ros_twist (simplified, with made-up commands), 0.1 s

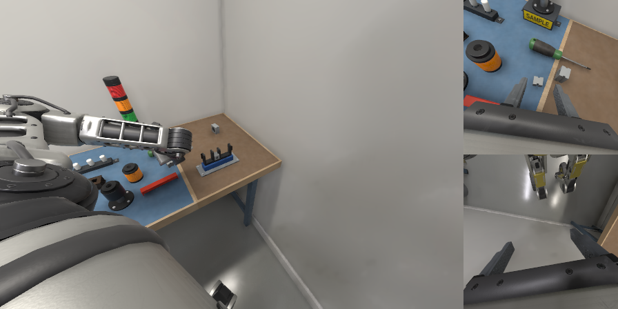R 236 -154 327, 0 0 -100, 0 100 0, 110. L 329 489 68, 14 67 -73, 98 -21 0, 52. Base. Head 35 42. Camera 109 48 468, 61 43 -67, 57 -82 0

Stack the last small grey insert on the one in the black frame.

right_twist: {linear: {x: 0.000, y: 0.000, z: 0.000}, angular: {x: 0.00, y: 0.00, z: 0.00}}
right_gripper: {position: 0.110}
left_twist: {linear: {x: -0.003, y: 0.002, z: -0.002}, angular: {x: 0.02, y: 0.01, z: 0.07}}
left_gripper: {position: 0.052}
cmd_vel: {linear: {x: 0.000, y: 0.000}, angular: {z: 0.00}}
head: {pan: 0.00, tilt: 0.00}
